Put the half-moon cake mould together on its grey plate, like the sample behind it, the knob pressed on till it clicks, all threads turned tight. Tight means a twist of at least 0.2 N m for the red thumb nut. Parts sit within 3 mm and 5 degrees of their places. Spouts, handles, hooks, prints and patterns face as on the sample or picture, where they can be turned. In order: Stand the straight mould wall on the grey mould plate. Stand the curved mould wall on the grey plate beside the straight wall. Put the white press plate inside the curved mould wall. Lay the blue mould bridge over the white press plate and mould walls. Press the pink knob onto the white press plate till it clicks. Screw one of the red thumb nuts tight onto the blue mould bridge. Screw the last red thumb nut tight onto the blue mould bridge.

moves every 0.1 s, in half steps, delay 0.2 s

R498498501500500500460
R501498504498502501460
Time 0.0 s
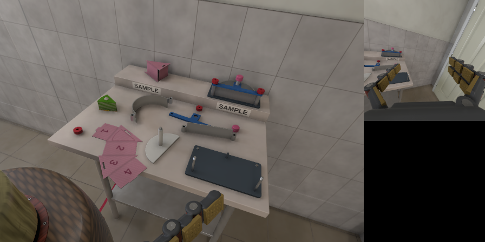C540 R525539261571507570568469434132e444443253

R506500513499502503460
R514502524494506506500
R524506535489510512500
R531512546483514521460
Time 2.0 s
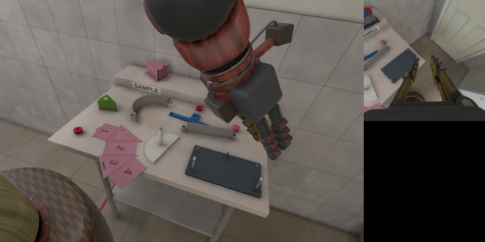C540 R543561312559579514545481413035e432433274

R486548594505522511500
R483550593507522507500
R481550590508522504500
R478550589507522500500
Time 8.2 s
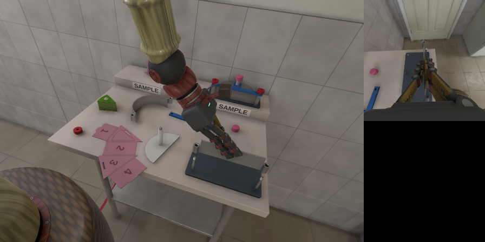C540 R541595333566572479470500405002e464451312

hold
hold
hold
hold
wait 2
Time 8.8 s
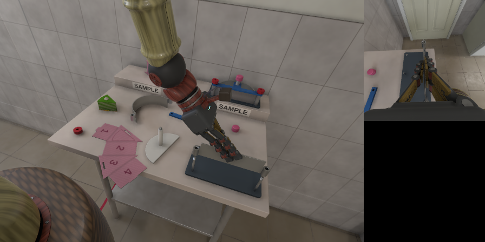C540 R541596332566572479470500405002e464452312

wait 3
R498504497499502498500
R498510494
R498516494
R499514496
R499516498
R499516498
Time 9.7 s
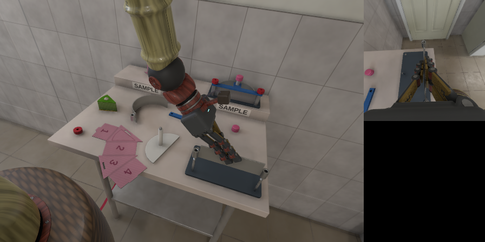C540 R541599331566572478469500405002e466454315

R499526498
R499536498
R498548497e532540536
R499550498e532540536
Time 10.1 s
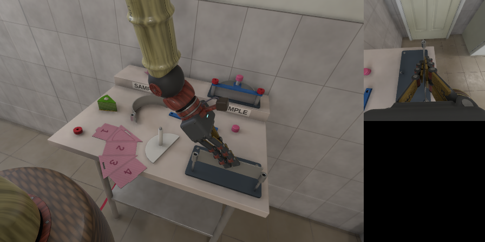C540 R541603331566572478469500405002e468457317

R499542498e527534530
R498528497
R499514498
R499508498
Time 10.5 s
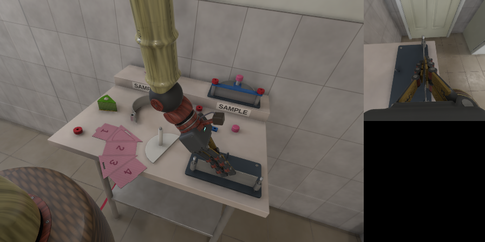C540 R541615331566572478469500405002e474465324

R499504498
hold
hold
R498500497500500500513
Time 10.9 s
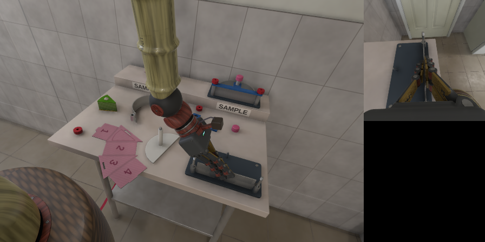C540 R541617331567572478469500405002e475466325

hold
hold
hold
hold
R499496498
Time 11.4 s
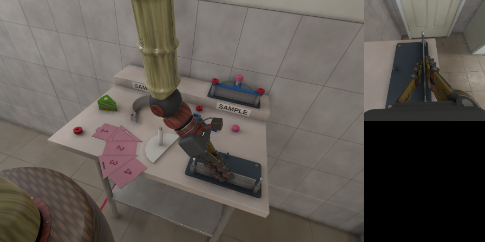C540 R541617331566572478469500405018e475467325

hold
hold
R494486499
R489472502
R480450506
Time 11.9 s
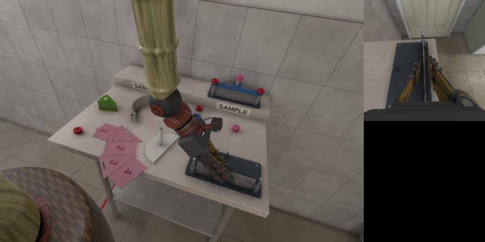C540 R540616331566572478469500405019e474466324

R472434512
R463430520500496500500
R456436532500494500517
R447450550500490500500
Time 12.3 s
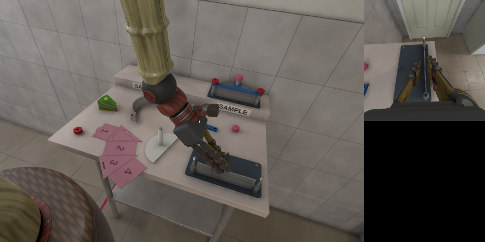C540 R536606333567571479470500405019e468460321

R441466566500486500500
R436486577500484500500
R435498582501482502500
R435506585501480502500
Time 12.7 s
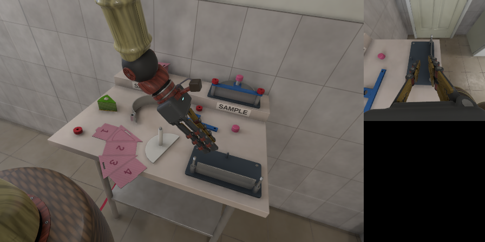C540 R525597345569571485478500402028e457452319

R436508587501480502500
R436508587501480502500
R436506584501480502500
R436506584501478502500
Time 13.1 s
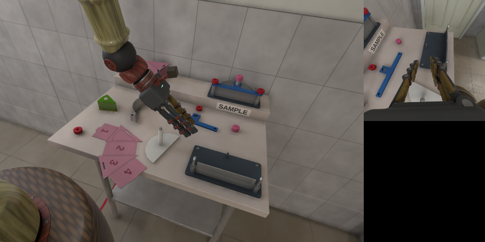C540 R511599363570571494491500400036e449454325

R436506584501478502500
R437506586501480502500
R437508586501480502500
R436506587501480502500
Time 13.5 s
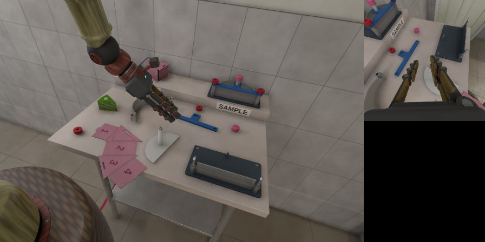C540 R498600381570572504506500400036e441456332

R436506584501480502500
R436506584501480502500
R436506584501478502500
R438506583501478502500
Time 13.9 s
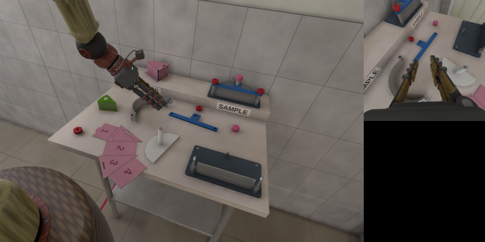C540 R483602402568572514521500402036e432461340

R438504580501480502500
R448502569501484502500
R458502555501486502500
R471500536501490502500
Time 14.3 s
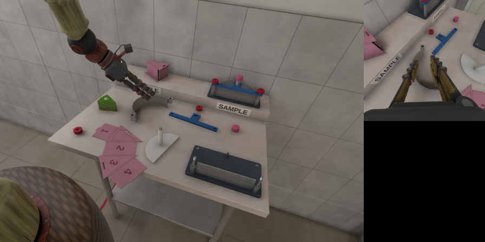C540 R470604419565572523534500406036e426465346

R483498521501492502500
R494496509
hold
Re498504516
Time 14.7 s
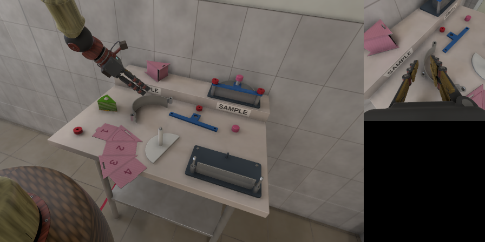C540 R466605425563573527539500408036e424466348

hold
hold
R504506499
R512518499
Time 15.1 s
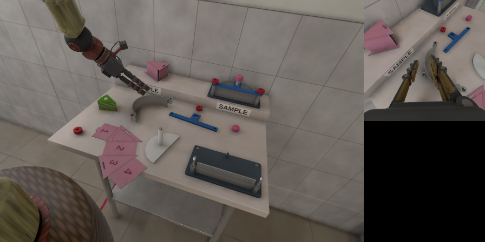C540 R466605425563573527539500408036e424466348

R521534503
R525542505502500499500
R522544504
R517534503500500500464
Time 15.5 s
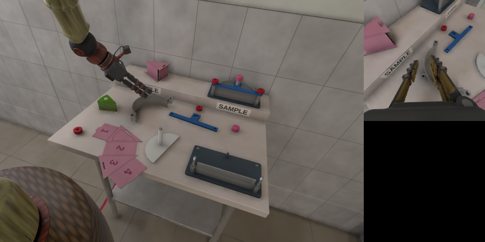C540 R469612426563573527539500408036e426471353

R511524502500500500500
R509514499
R505506497
hold
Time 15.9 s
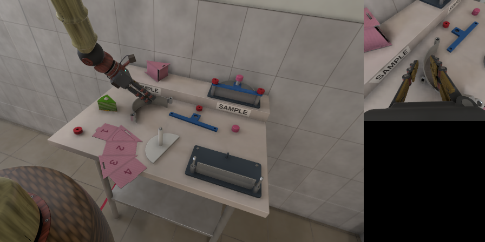C540 R472618427564572527539500408036e428476356

hold
hold
hold
hold
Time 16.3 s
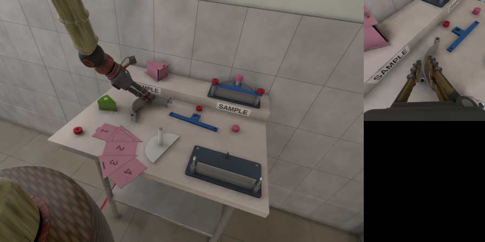C540 R472618427564572527539500408015e428476357

R501498497
hold
hold
R501484497
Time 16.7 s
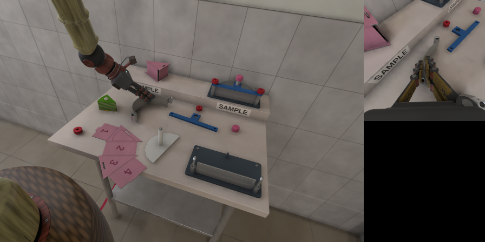C540 R472618427563573527539500408007e428476357

R501468497
R502440496
R504422492500502500500
R513412484500506500500
